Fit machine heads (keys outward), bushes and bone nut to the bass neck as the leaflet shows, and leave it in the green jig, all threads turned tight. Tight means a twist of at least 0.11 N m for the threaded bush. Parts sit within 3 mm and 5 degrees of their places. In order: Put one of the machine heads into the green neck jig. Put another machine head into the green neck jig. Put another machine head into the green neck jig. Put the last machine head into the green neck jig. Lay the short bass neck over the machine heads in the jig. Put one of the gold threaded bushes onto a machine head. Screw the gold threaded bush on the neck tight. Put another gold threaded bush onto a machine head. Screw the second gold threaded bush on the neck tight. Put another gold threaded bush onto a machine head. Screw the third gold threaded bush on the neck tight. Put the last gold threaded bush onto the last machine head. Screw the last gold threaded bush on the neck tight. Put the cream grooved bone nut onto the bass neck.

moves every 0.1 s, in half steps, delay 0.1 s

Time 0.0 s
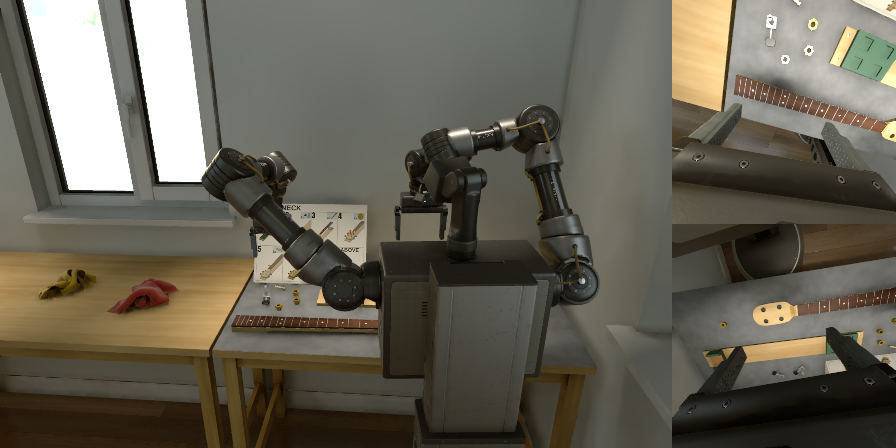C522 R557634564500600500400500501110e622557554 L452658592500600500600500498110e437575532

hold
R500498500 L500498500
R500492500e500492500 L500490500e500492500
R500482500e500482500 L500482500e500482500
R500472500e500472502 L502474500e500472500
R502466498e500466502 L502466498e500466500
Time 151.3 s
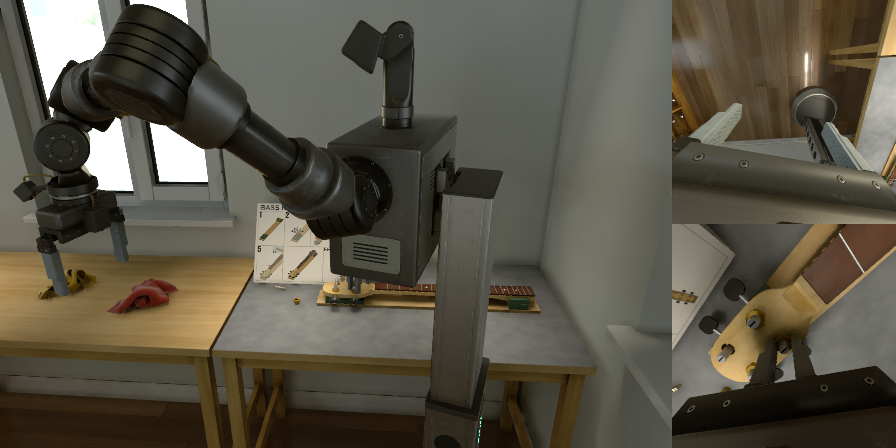C522 R513704616500600500572500431021e547598654 L401587430500600500539500592110e452504393

R500502502500602500500
R500502502500600500500
R500502502500588500500
R500502502500574500500
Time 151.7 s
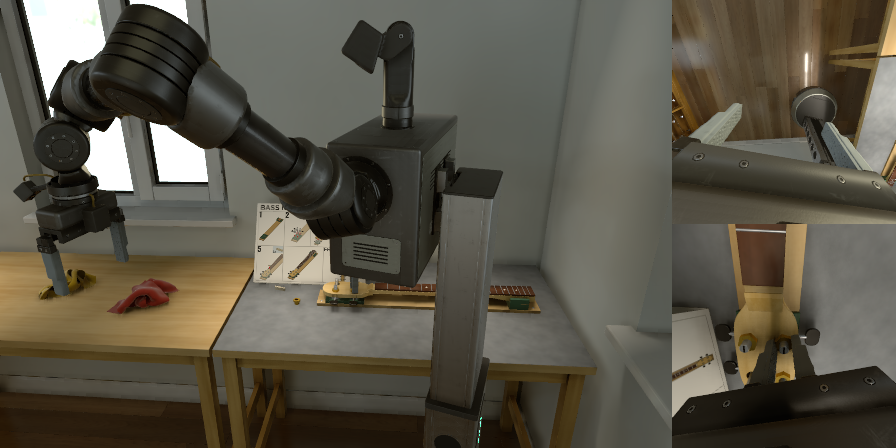C522 R513704616500600500509500400021e549599654 L401587430500600500539500592110e452504393

R500502502500560500500
R500502502500546500500e500500500
R500502502500528500500
hold
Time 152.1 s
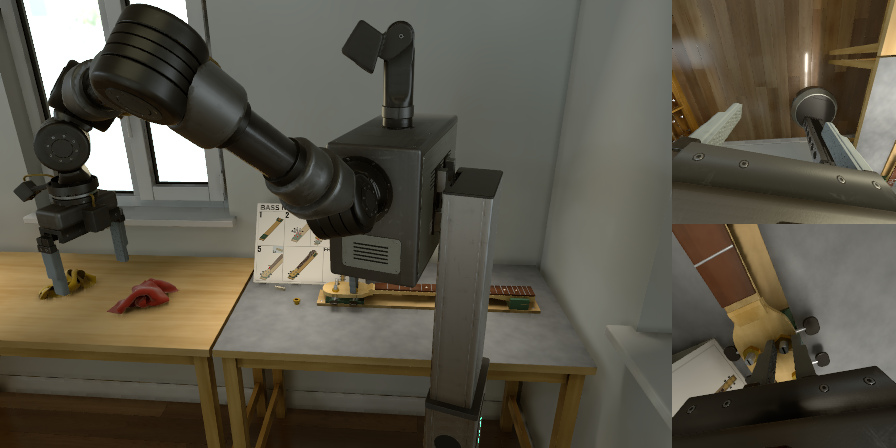C522 R513704616500600500472500404022e549600653 L402587430500600500539500592110e452504393

hold
R500502502500504500512
hold
hold
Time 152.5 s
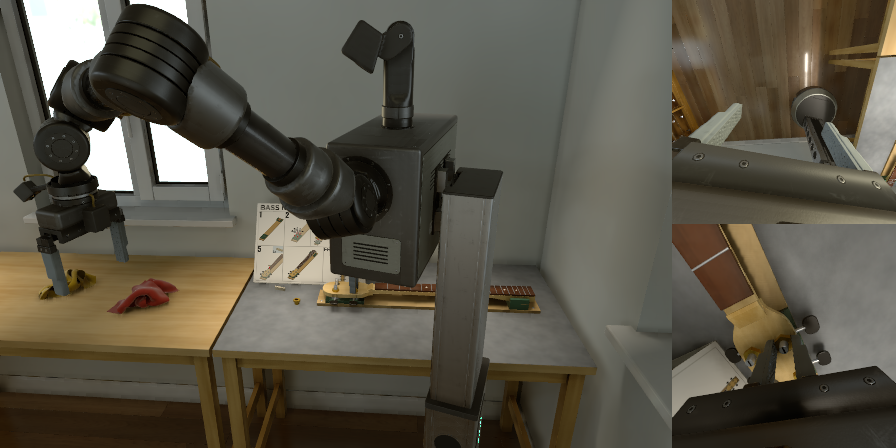C522 R513704616500600500470500405034e549600653 L402587430500600500539500592110e452504393

hold
R500498498
R500486498
R500472500500498502500
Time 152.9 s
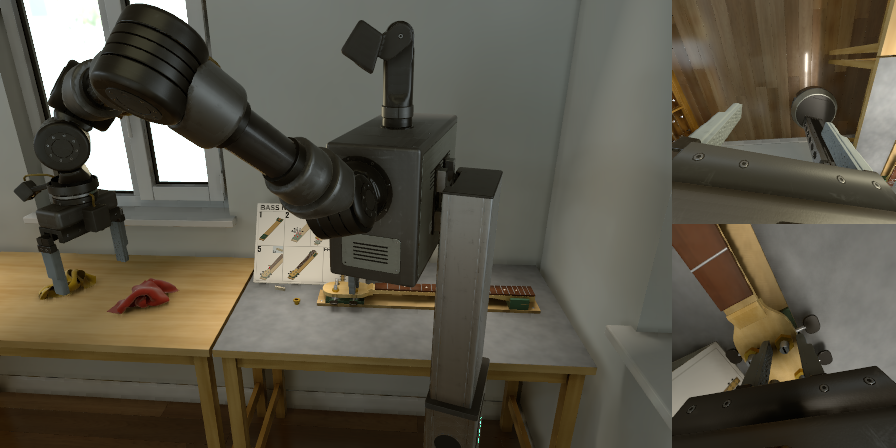C522 R513704616500600500469500405034e549600653 L401587430500600500539500592110e452504393

R494452501500486502500
R486444502500470500500
R476460500500450498500
R469484501500434498500
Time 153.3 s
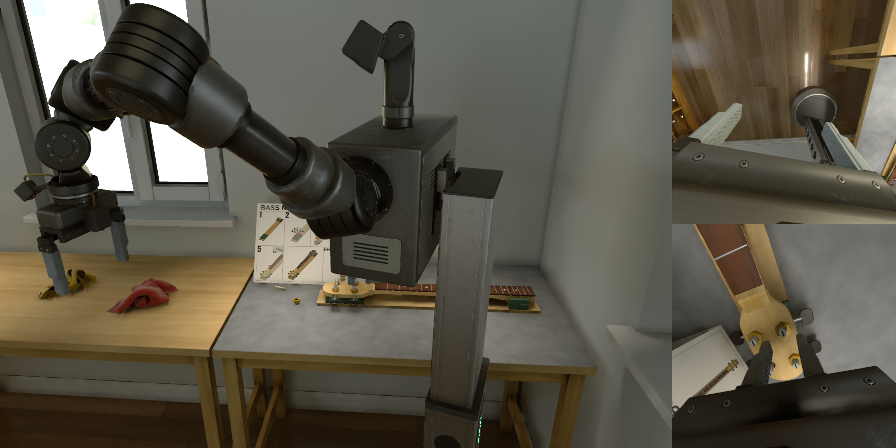C522 R511694616499600500483500401034e550595655 L402587430500600500539500592110e452504393

R464498500500426500500e464498498
R461500501500424500500
R461500501500424500500
R463500502500424500500
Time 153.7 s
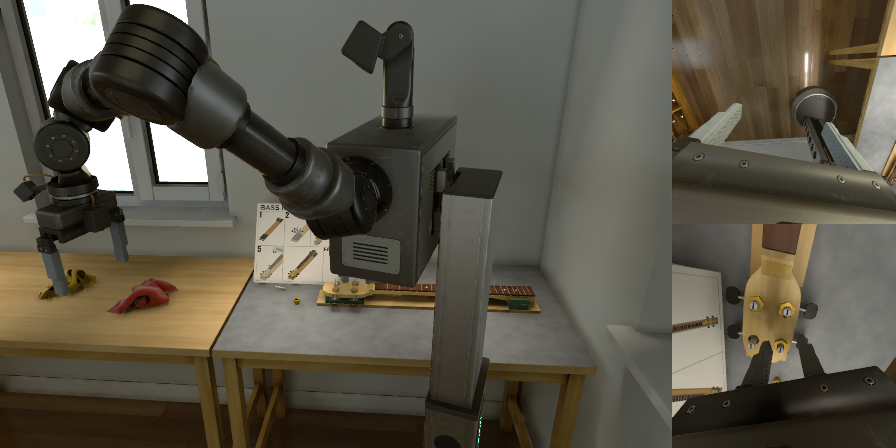C522 R503693616500600500537500407034e543595655 L401587430500600500539500592110e452504393

R464500500500422500500
R463500502502422500500
R461500501502422500500
R463500502500424500503e463492494
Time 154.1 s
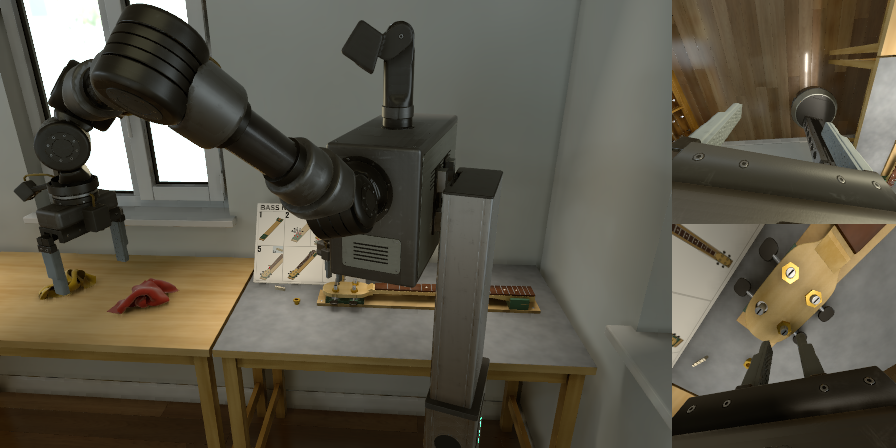C522 R495693617500600500581500441034e536595653 L402587430500600500539500592110e452504393

R462500499500422500500
R461498501500422500500
R461500501500422500500
R463500502500422500500
